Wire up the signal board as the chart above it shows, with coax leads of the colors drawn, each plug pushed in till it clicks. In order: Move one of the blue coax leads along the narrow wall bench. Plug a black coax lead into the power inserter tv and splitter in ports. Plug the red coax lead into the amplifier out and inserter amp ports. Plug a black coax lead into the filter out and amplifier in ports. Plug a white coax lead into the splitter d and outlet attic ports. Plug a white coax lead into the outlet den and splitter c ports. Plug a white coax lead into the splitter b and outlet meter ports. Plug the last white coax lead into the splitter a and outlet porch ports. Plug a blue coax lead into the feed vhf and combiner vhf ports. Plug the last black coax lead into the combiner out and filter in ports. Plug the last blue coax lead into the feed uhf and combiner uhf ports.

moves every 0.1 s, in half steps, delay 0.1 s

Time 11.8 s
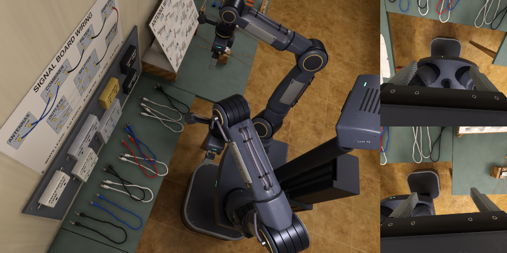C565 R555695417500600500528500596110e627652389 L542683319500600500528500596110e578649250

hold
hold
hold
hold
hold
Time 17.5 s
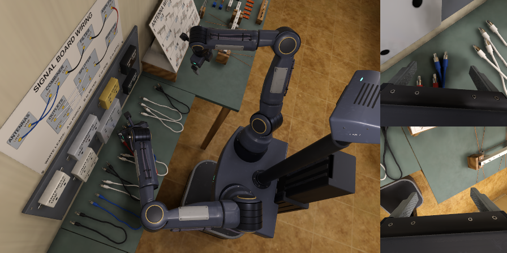C565 R548734435530589534548455575110e607663414 L469784371472582550588500548110e503729265

R443606499537498516500e435566562
R432606485533492527500e436574560
R425602466526490537500e441580554
R420596446516488545500e443588548
R419582428506488552500e449588542
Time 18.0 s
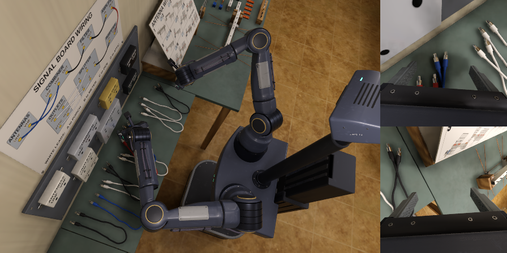C565 R532759430509582557556449565110e594679426 L469784371472582550588500548110e503729265

R423570412495488556500e454586536
R430556402487488556500e460584527
R439540400481490553500e467580522
R449526402477492547500e472574516
R460514408476494542500e477566511
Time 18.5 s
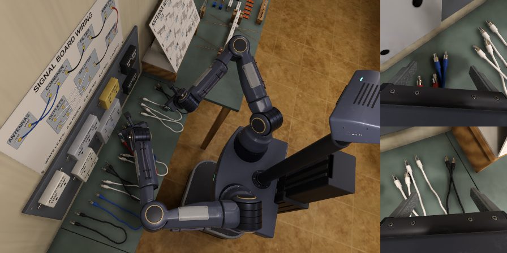C565 R513775406465580549567485573110e582701434 L469784371472582550588500548110e503729265

R469506421476496535500e482558509
R479500437480496528500e487544505
R487498454484498519500e493528505
R495498473490498511500e498516504
R499498488
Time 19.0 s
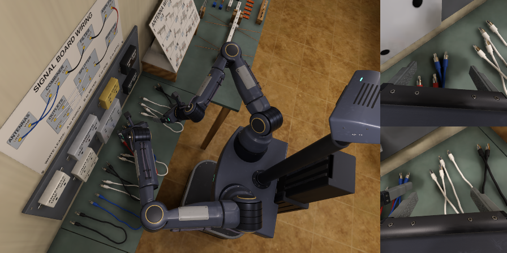C565 R506776389443575532564517575110e577715436 L469784371472582550588500548110e503729265

R501498498
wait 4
R503498499
hold
hold
R503498499
hold
hold
R501498498500500500460 L501498498500500500460
R501498498500500500460 L501498498500500500460
R501498498500500500460 L501498498500500500460
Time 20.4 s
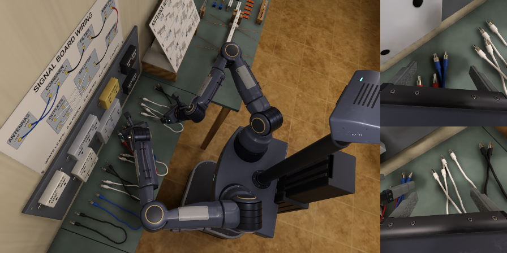C565 R506776389443575532564517575110e577715436 L469784371472582550588500548110e503729265

hold
R503498499500500500460 L502498501500500500460
R503498499500500500460 L502498501500500500460
R503500499500500500460 L503500499500500500460
R501500498500500500460 L501500498500500500460
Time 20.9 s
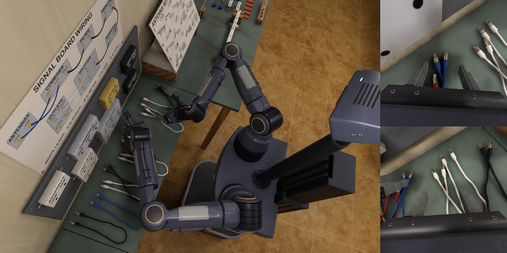C565 R506776389443575532564517575058e577715436 L469784371472582550588500548056e503729266

R501498498500500500471 L501498498500500500474
hold
L503498499
hold
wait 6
L501500503
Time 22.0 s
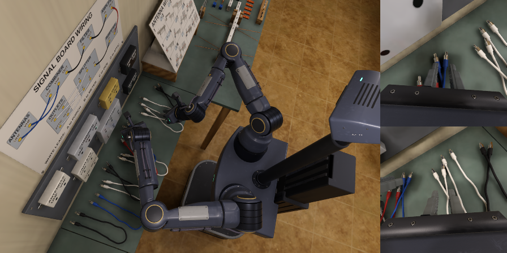C565 R506776389443575532564517575022e577715436 L469784371472582550588500548023e503729266

L498504513
L495508524
L492512534
L490516535500502500500
L492518536
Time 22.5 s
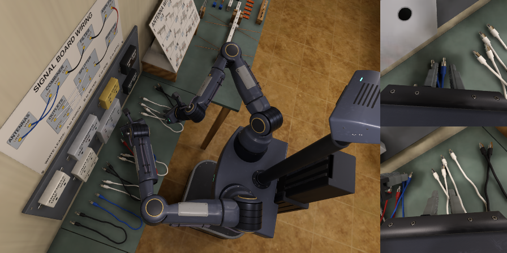C565 R506776389443575532564517575022e577715436 L467787377473582550588500548023e503730271

L495524524
L498530508
L503526493e501522494
L512512479
L516504477
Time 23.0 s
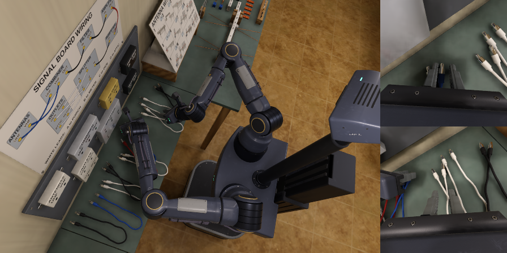C565 R506776389443575532564517575022e577715436 L467794380473582550588500547023e503735275

L511500481
L506500487
hold
hold
hold
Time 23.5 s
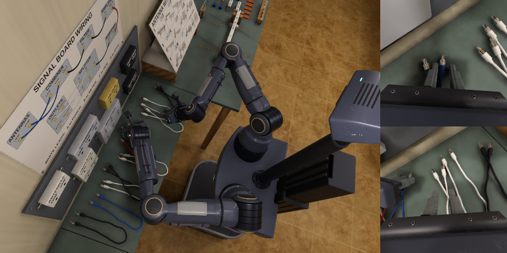C565 R506776389443575532564517575022e577715436 L468794377473582550588500547023e503734272

hold
hold
hold
L503498499500500500478
hold
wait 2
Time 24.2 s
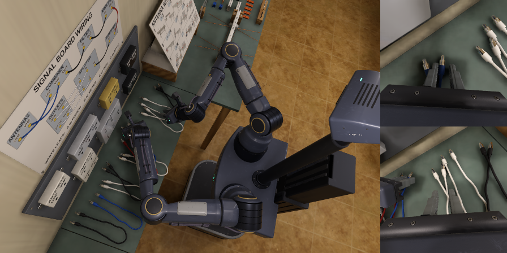C565 R506776389443575532564517575022e577715436 L468794377473582550588500547014e503734272

hold
hold
L501494498
L501482498
L501470498
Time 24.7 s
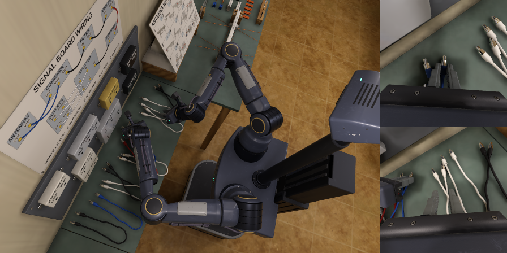C565 R506776389443575532564517575022e577715436 L468793377473582550588500547013e503734272

L497460492503496499500
L493458481504492497500
L486470469504486495500e500496473
R499500497 L481484462508482493500e500502467
R490502493 L476494453509478491500e501502461
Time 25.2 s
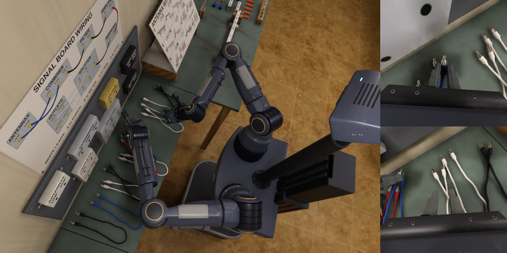C565 R506776389443575532564517575022e577715436 L466785372471582550584496554013e503730268

R477502487501502498500 L473492445511474492500e503504453
R461504479502504496500 L471492440511472490500
R447506472502506496500 L470494439510472489500
R437506465503508493500 L470494443510474489500
R429504459503512490500e421516433 L471492444511474490500
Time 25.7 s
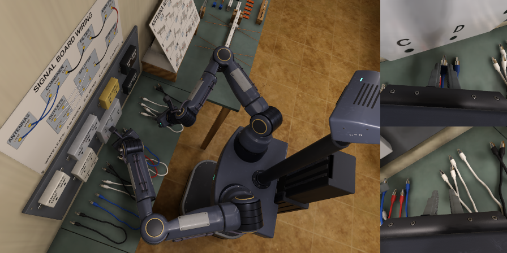C565 R494778383447577536568513572022e565717428 L457783356466579550566482573013e504729253

R424504455504514487500e418518421 L472492442511474490500
R424508455505516485500e422520413 L474492443509474491500
R429512459503514488500e433520414 L476494453508478493500
R432516465503510490500e445522420 L481496462505482494500
R441516474501506494500 L488496474504488495500
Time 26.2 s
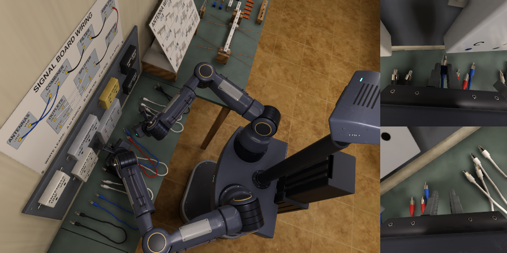C565 R476780373461581543577503564022e549721410 L451782344462578549549471583013e506729245

R455516483502504496500 L494496484504492497500
R469512492501504498500 L499496493
R482510496
hold
hold
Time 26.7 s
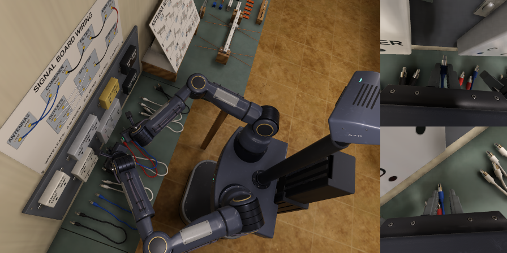C565 R467784369465582546579500561022e542724398 L449782341461578549544469584013e507730242

hold
hold
hold
L504498502
L503498504
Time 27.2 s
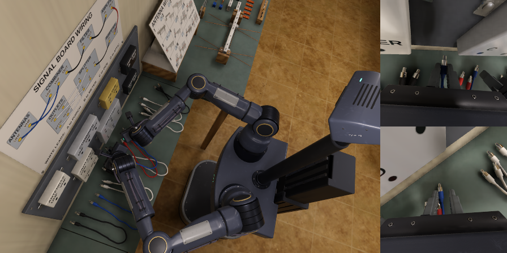C565 R467784369465582545579500561022e542724398 L449782341461578549544469584013e507730242

hold
hold
hold
hold
hold
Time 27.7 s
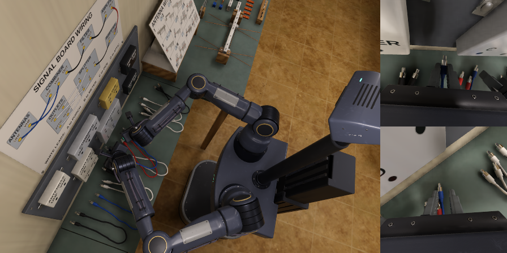C565 R467784369465582545579500561022e542724398 L449782341461578549544469584013e507730242

hold
hold
hold
hold
hold
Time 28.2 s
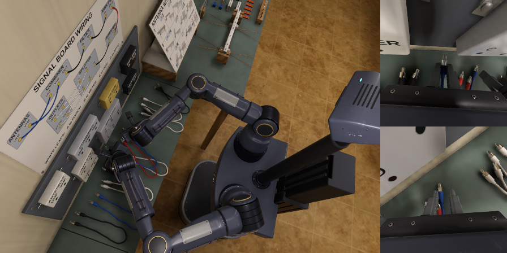C565 R467784369465582545579500561022e542724398 L449782341461578549544469584013e507730242

hold
hold
hold
hold
hold
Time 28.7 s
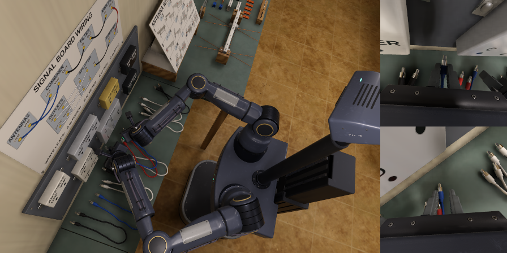C565 R467784369465582545579500561022e542724398 L449782341461578549544469584013e507730242

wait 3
R496510498500496500500
R492522498500492500500
R489534499500490500500
R489538504500492500500
R492530503e500526500
